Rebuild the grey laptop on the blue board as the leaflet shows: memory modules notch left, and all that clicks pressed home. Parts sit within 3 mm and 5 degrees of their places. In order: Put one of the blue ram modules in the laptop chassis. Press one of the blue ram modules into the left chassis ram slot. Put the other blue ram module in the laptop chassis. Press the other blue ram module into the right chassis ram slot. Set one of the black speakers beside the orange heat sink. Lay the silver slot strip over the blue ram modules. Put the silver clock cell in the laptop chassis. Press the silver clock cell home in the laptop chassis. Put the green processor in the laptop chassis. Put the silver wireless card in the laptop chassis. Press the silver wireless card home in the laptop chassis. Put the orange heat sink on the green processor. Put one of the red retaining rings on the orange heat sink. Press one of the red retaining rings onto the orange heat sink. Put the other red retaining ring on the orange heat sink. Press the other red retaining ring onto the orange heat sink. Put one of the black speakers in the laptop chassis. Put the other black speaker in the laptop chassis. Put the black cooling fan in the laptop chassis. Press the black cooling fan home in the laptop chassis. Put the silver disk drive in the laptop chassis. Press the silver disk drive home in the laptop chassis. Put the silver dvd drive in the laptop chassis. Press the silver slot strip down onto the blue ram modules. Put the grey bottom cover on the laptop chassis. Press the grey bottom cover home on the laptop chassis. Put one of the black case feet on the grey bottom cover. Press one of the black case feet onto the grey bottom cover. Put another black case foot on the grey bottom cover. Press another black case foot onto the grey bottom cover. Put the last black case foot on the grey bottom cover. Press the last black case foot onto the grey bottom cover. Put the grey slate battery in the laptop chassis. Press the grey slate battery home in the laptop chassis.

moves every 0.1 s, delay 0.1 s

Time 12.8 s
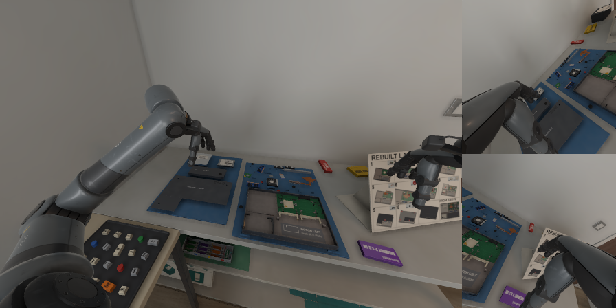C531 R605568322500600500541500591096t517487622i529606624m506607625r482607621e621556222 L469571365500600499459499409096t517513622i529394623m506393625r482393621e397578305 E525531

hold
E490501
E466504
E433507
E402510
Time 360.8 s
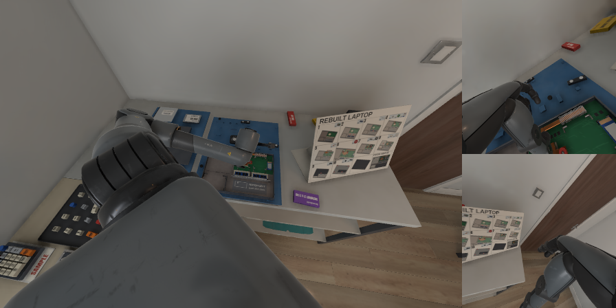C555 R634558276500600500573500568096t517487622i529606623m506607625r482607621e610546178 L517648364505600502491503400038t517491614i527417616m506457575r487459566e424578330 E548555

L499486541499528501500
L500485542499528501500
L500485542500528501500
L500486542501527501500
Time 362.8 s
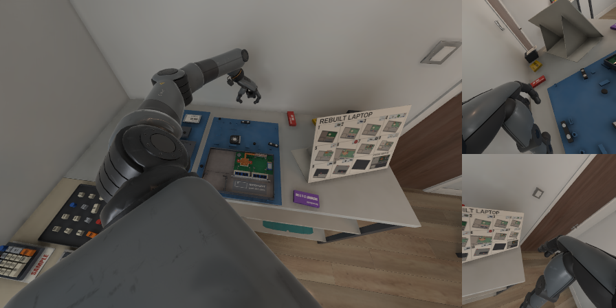C555 R634559276500600500573500568096t517487622i529606623m506607625r482607621e610546178 L517628424499600500400499492038t517491614i527417616m506457575r487459567e455562348 E548555

R500506500e500506500 L500505500e501505500
R500513500e500513500 L500513500e501512500
R500519500e500519499 L500520500e501518500
R500523500e500520498 L500523501e502521500
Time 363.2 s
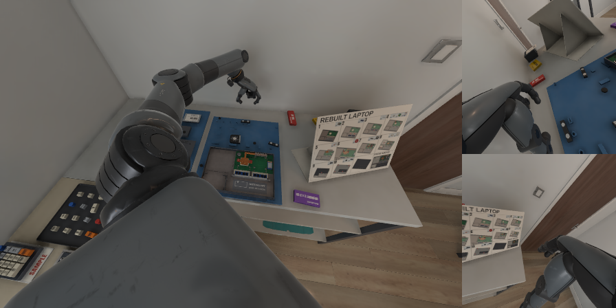C555 R634559276500600500573500568096t517487622i529606623m506607625r482607621e610546178 L517629424499600500400499492038t517491614i527417616m506457575r487459567e455562348 E548555

R500522500e500519499 L500521500e501520500
R500518500e500517500 L500517499e500518501
R499516499e500517500 L500516500e500517500
R499517499e500519500 L500518500e500518500
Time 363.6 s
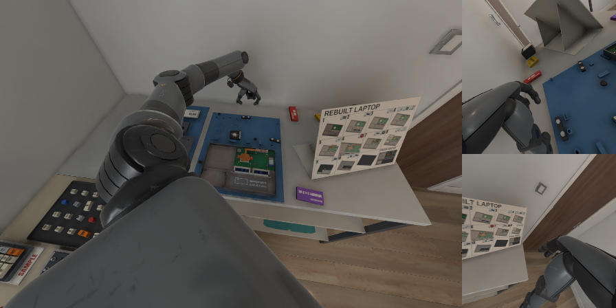C555 R634561276500600500573500568096t517487622i529606623m506607625r482607621e610547177 L517630424498600500400498492038t517491614i527417616m506457575r487459567e455563347 E548555

R500518500e500519500 L500519500e500519500
R501518500e500518500 L500518500e500518500
R500517500e500517500 L500517500e500517500
R499518500e500518500 L500517500e500518500
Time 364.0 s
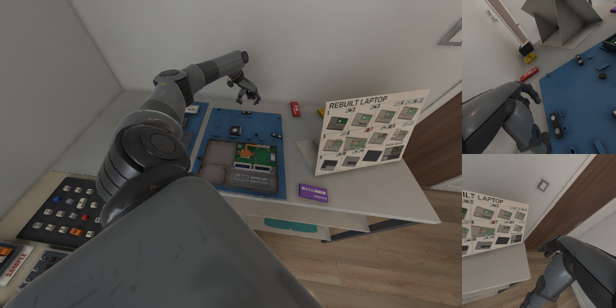C555 R634560276500600500573500568096t517487622i529606623m506607625r482607621e610547177 L517630424498600500400498492038t517491614i527417616m506457575r487459567e456563347 E548555

R500518500e500519500 L500518500e500519500
R500515500e500518501 L500515500e498517500
R500508500e500513502 L500508500e497512500
hold
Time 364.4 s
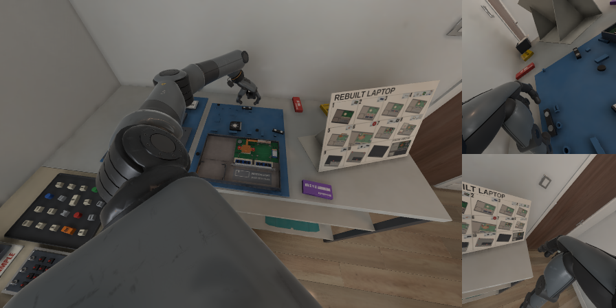C555 R634560276500600500573500568096t517487622i529606623m506607625r482607621e610546177 L517629424498600500400498492038t517491614i527417616m506457575r487459567e455562348 E548555

hold
hold
hold
hold
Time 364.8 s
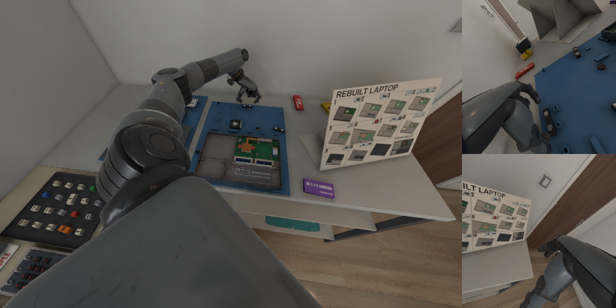C555 R634558276500600500573500568096t517487622i529606623m506607625r482607621e610546178 L517628424499600500400499492038t517491614i527417616m506457575r487459567e455562348 E548555

R500501500 L500501500
L499501499
hold
hold
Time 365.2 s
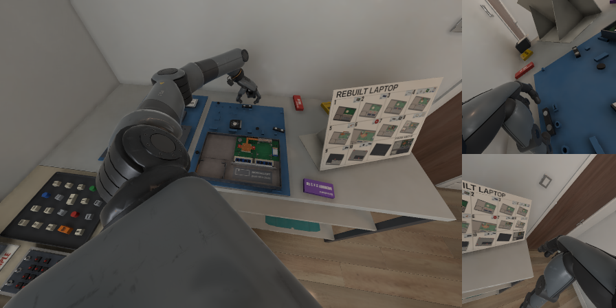C555 R634558276500600500573500568096t517487622i529606623m506607625r482607621e610546178 L517628424498600500400498492038t517491614i527417616m506457575r487459567e455562348 E548555

hold
L499504500499500499500
L499509499
L500510499500501499500
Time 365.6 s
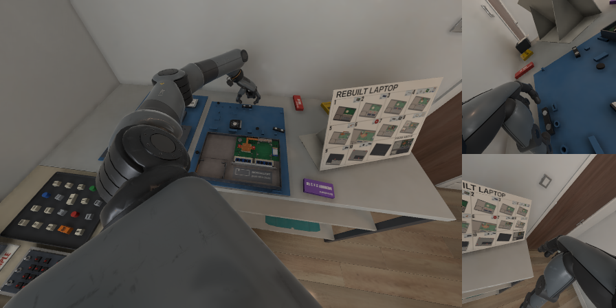C555 R634558276500600500573500568096t517487622i529606623m506607625r482607621e610546178 L516629424499600500400499492038t517491614i527417616m506457575r487459567e455562348 E548555

L500509500
L500509499
L499507500
L500504500
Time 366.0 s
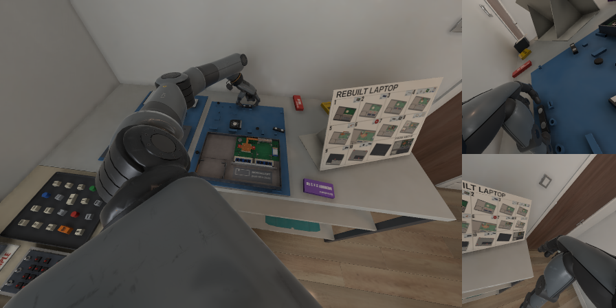C555 R634558276500600500573500568096t517487622i529606623m506607625r482607621e610546178 L516633423500600500400500493038t517491614i527417616m506457575r487459567e456564347 E548555

Lt500497496i500503496
L500501500t500494493i500505493
L500502500
L500502500t500499500i500500501
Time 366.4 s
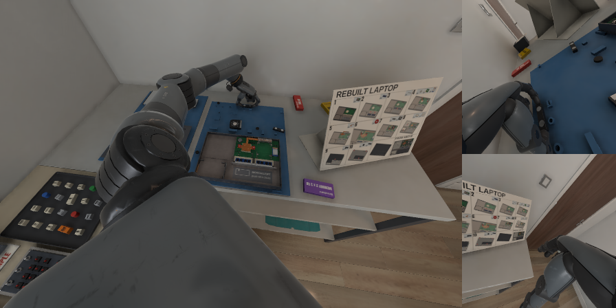C555 R634558276500600500573500568096t517487622i529606623m506607625r482607621e610546178 L516634424500600500400500493033t517487610i527419611m506457575r487459567e457565347 E548555

L500502500t500498502i500504502m500500499r500500499
Lt500495502i499509501m500500497r500500497
L499501500t501492501i499511499
Lt501492500m500500497r500500497
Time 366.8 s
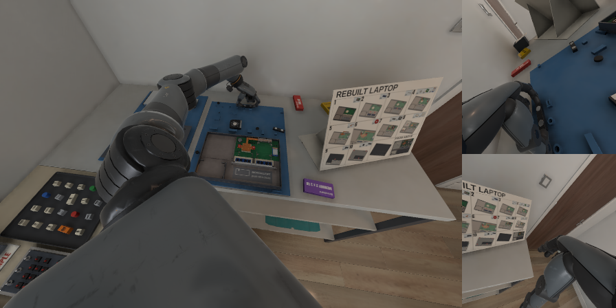C555 R634558276500600500573500568096t517487622i529606623m506607625r482607621e610546178 L517635424500600500400500493033t517487611i527420613m506457573r487459565e457565347 E548555

Lt501492499i499509498m500500497r500500497
Lm500500497
Lm500500497r500500497
hold
Lm500500497r500500497
hold
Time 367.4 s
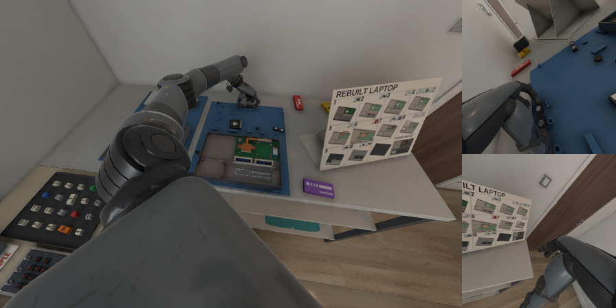C555 R634559276500600500573500568096t517487622i529606623m506607625r482607621e610546178 L516635424500600500400500493032t517487611i527420613m506456568r487459560e457565347 E548555

hold
Lm500500497r500499498
hold
hold
R500497500 L499499500m500499499r500498499
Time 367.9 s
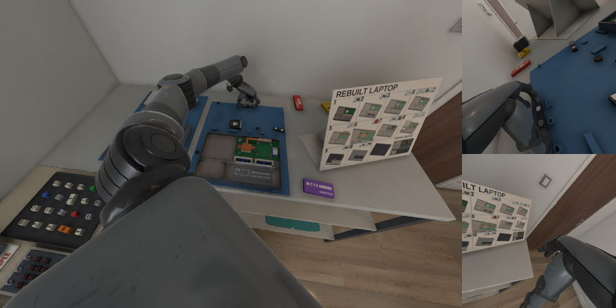C555 R634559276500600500573500568096t517487622i529606623m506607625r482607621e610546178 L516635424500600500400500493032t517487611i527420613m506456564r487459557e457565347 E548555

R500491500e500491500 L499492500e500490500
R500483500e500482500 L500483500e501481500
R499477500e500477500 L501476500e500477500
R499476499e500479501 L500476499e498479500
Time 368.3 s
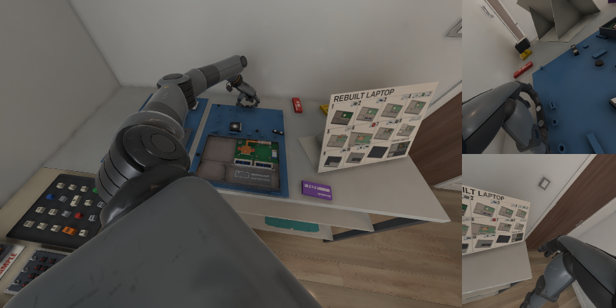C555 R634558276500600500573500568096t517487622i529606623m506607625r482607621e610547177 L516635424500600500400500493033t517487611i527420613m506456564r486457556e457566347 E548555

R500477499e500480501 L500476500e498479500
R500482500e500482500 L500483500e500481500
R500491500e500487498 L501491499e503487500
hold
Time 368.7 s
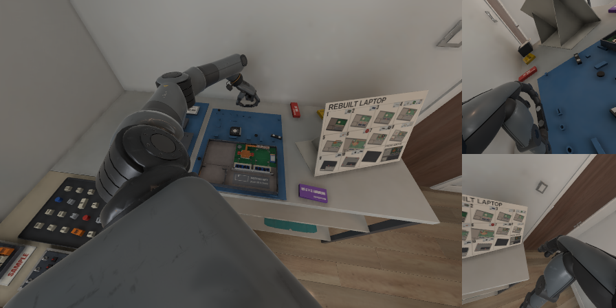C555 R634557276500600500573500568096t517487622i529606623m506607625r482607621e610546178 L516634424500600500400500493033t517487611i527420613m506455564r486457556e457565347 E548555

L500500500
hold
hold
L499499492
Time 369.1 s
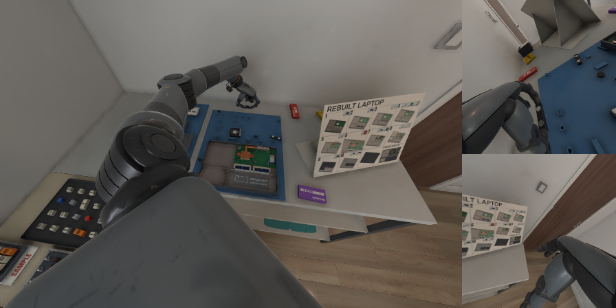C555 R634559276500600500573500568096t517487622i529606623m506607625r482607621e610546177 L516635424500600500400500493033t517487611i527420613m506455564r486457556e457565347 E548555

R500499500 L498500481
L497501469
L496501459500501499500
L495501452
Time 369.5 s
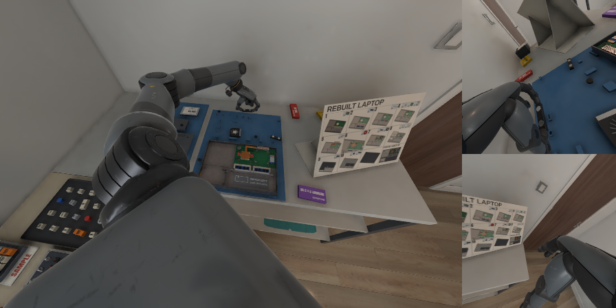C555 R634558276500600500573500568096t517487622i529606623m506607625r482607621e610546178 L515636414500600500400500493033t517487611i527420613m506455564r486457556e446563345 E548555

L495501448499501500500t502492499
L496502447499502500500
L496502447e477472490
L496501447
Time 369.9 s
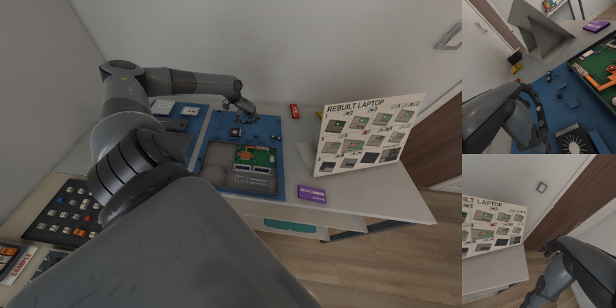C555 R634558276499600500573500568096t517487622i529606623m506607625r482607621e610546178 L513636392500600501400500495033t517487611i527420613m506455564r486457556e429554340 E548555

L496501448499501500500
L495502448499502500500
L495502448
L496502449
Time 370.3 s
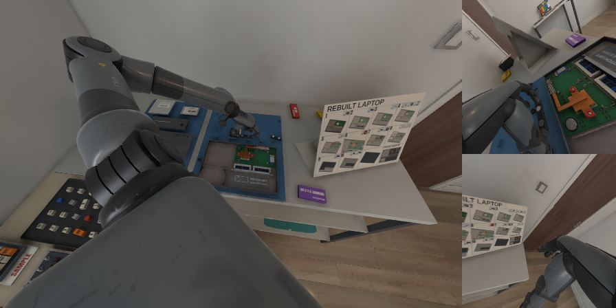C555 R634558276500600500573500568096t517487622i529606623m506607625r482607621e610546178 L511637369500600500400500497033t517487611i527420613m506455564r486457556e422541335 E548555

L496502449499501500500
L496502452
L497503458499501499500
L498508471499501499500
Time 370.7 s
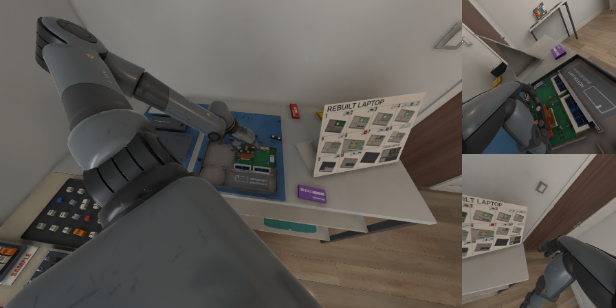C555 R634558276500600500573500568096t517487622i529606623m506607625r482607621e610546178 L509637347499600500400499498033t517487611i527420613m506455564r486457556e419533331 E548555

L499512485
L499509495
hold
hold
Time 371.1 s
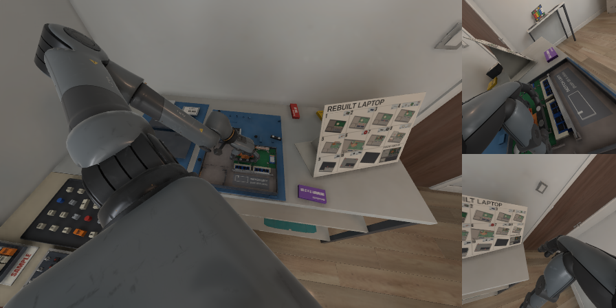C555 R634558276500600500573500568096t517487622i529606623m506607625r482607621e610546178 L509641341500600499400500498033t517487611i527420613m506455564r486457556e418536331 E548555

hold
hold
hold
hold
L502502503499501501500
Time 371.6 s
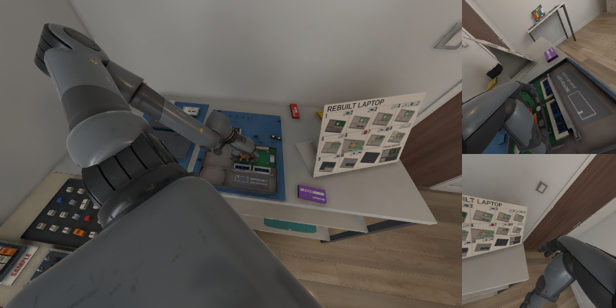C555 R634558276500600500573500568096t517487622i529606623m506607625r482607621e610546178 L509641341500600499400500498033t517487611i527420613m506455564r486457556e418536331 E548555

L504504503499501502500
L503505501
L501506500
L500505500
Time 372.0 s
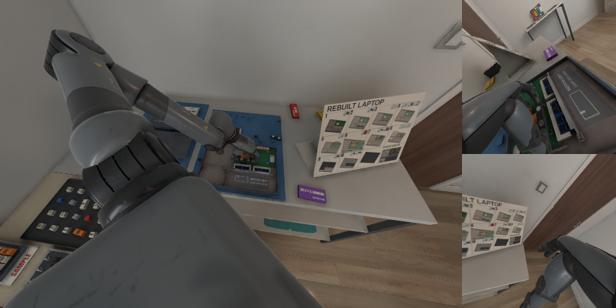C555 R634558276500600500573500568096t517487622i529606623m506607625r482607621e610546178 L510643342498600498400498499033t517487611i527420613m506455564r486457556e418538332 E548555

L500504500
L500503500
Lt501494499i499507498
L500498500t501498500i500502500
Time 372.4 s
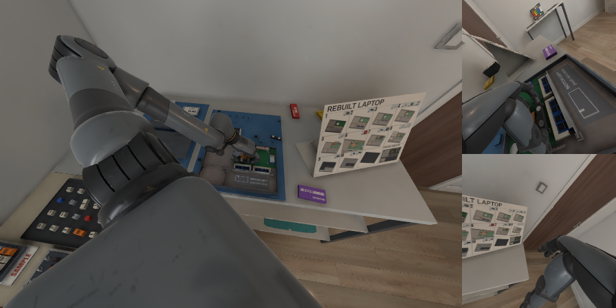C555 R634558276500600500573500568096t517487622i529606623m506607625r482607621e610546178 L510645342498600498400498499033t517487611i527421613m506455564r486457556e418540332 E548555

L500496500t500500501i500499501
Lt500501502i500498502
Lt500501503i500498504
hold
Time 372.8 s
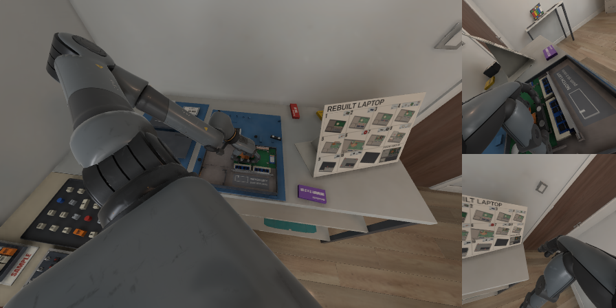C555 R634558276500600500573500568096t517487622i529606623m506607625r482607621e610546178 L510644342498600498400498499035t517489612i527418614m506455564r486457556e418539332 E548555

Lt500502503m500500501r500501501
Lm500501503r500501503
Lm500501504r500501503
Li500499500m500500506r500501505
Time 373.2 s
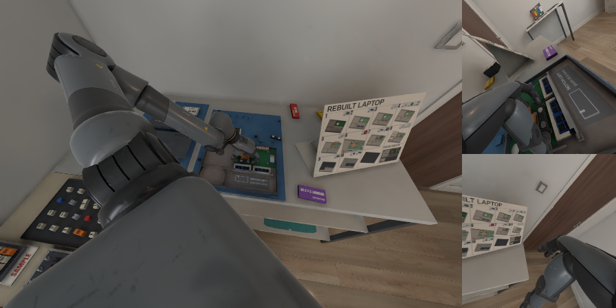C555 R634558276500600500573500568096t517487622i529606623m506607625r482607621e610546178 L510644342498600498400498499037t517490616i527417617m506456565r487458558e418539332 E548555

Lm500500506r500501505
Lm500500506r500501505
Lm500500504r500501505
Lm500500503
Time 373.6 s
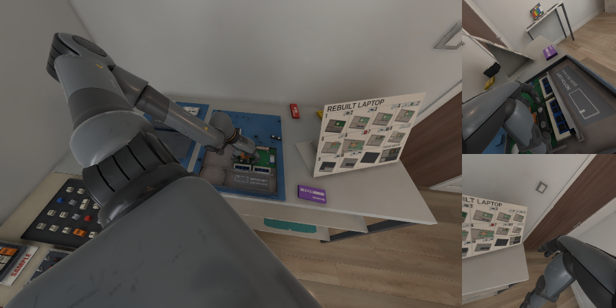C555 R634558276500600500573500568096t517487622i529606623m506607625r482607621e610546178 L510644342498600498400498499038t517490616i527417617m506456572r487459564e418539332 E548555

hold
L500495501499501500500t500501500
L501487501
L509484509501501500500t500500499i500500499
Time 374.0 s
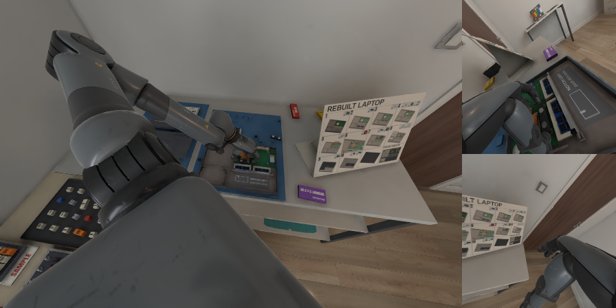C555 R634558276500600500573500568096t517487622i529606623m506607625r482607621e610546178 L510642342499600497400499500038t517491616i527417617m506456575r487460566e419538332 E548555

L522486520501504500500
L533491529501506500500
L539496534501507500500e520538518
L540499536500507500500
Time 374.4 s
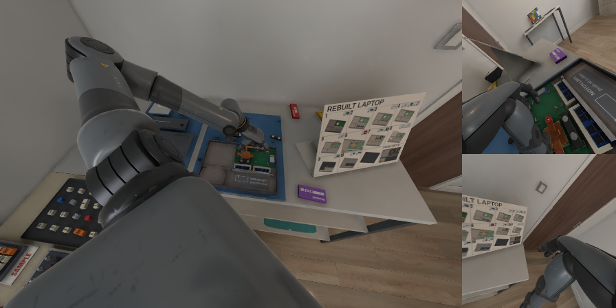C555 R634558276500600500573500568096t517487622i529606623m506607625r482607621e610546178 L521637352499600499400499506038t517491615i527417616m506456575r487460566e422541336 E548555

L540500536501507500500
L540499535502507500500
L540499535501507499500
L539500534501507499500
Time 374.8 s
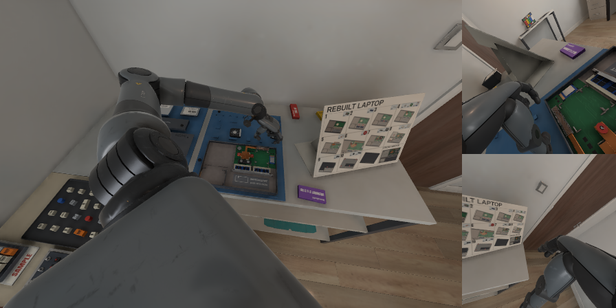C555 R634559276500600500573500568096t517487622i529606623m506607625r482607621e610546178 L539637368499600499402499517038t517491615i527417616m506456575r487460566e436559343 E548555

L536503531501506500500
L526507524502504500500
L513513513502502500500
L503512505
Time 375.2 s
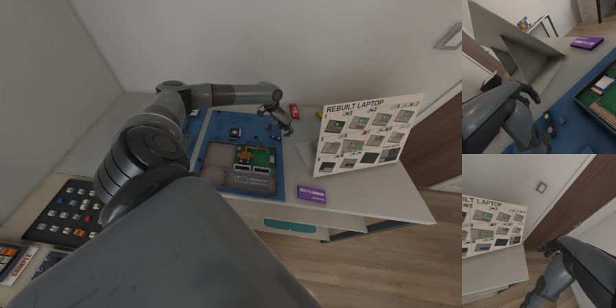C555 R634559276500600500573500568096t517487622i529606623m506607625r482607621e609546177 L552640379499600500403499526038t517491615i527417616m506456575r487460566e454569346 E548555

L500506502
L499501501
hold
hold
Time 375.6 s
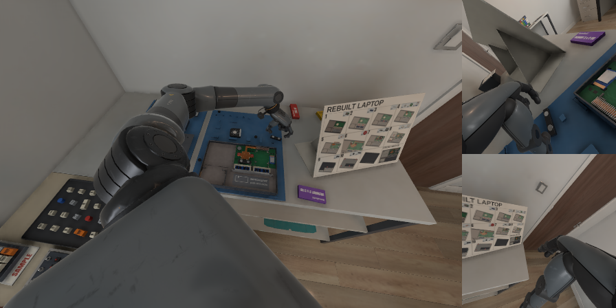C555 R634559276500600500573500568096t517487622i529606623m506607625r482607621e610546178 L553642380499600501403499526038t517491615i527417616m506456575r487460566e457571346 E548555

hold
hold
L499505500499500499500
L499509500
L500510499
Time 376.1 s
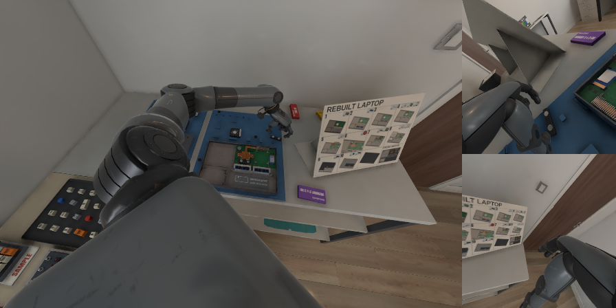C555 R634559276500600500573500568096t517487622i529606623m506607625r482607621e610546178 L553643380500600500403500526038t517491615i527417616m506456575r487460566e457572345 E548555

L500510499
L499509500
L499507500
L500504500
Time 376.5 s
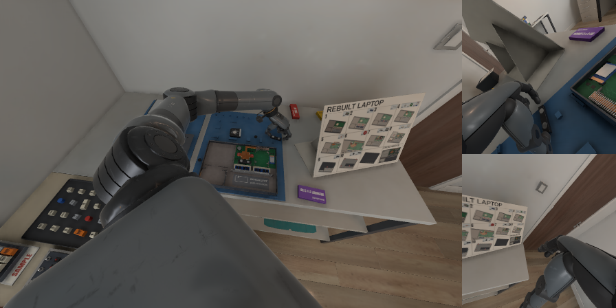C555 R634559276500600500573500568096t517487622i529606623m506607625r482607621e610546178 L552648380500600500403500526038t517491615i527417616m506456575r487460566e458574345 E548555

Lt500498496i500503496
L500501500t500495493i500505493
L500502500i500505494
L500502500t500498499i500501500
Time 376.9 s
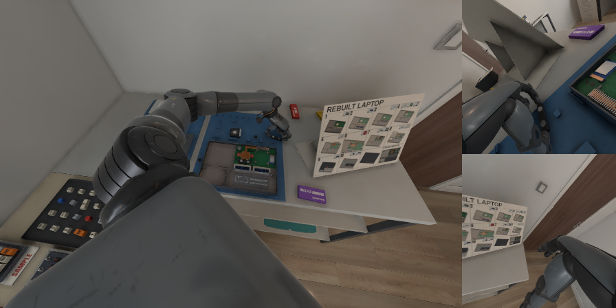C555 R634559276500600500573500568096t517487622i529606623m506607625r482607621e610546178 L552649380500600500403500526034t517489612i527420612m506456575r487460566e458574345 E548555

L500502500t500498502i500502502
Lt501497503i500504502m500500497r500500498
L499503500t501496500i500505499r500500497
L499504500m500500497
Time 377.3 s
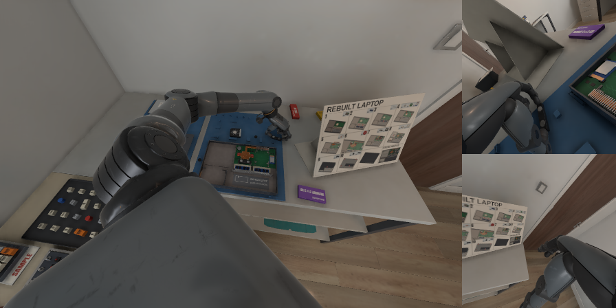C555 R634559276500600500573500568096t517487622i529606623m506607625r482607621e610546178 L553649380500600500403500526032t517487610i527421612m506456574r487460566e459575345 E548555

Lm500500497r500500497
Lt500496500
hold
hold
L499496500
